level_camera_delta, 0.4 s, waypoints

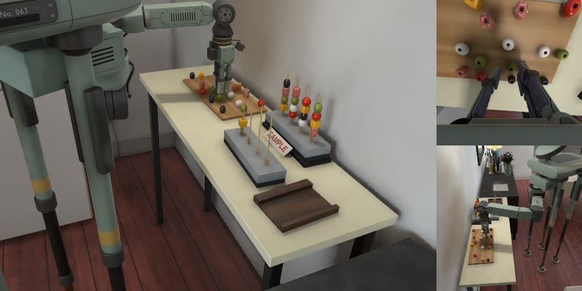R 26 529 1252, 0 100 0, 50 0 -87, 33. Base. Camera 598, 2 53 85, 100 -4 0

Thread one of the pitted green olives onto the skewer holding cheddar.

R499530495
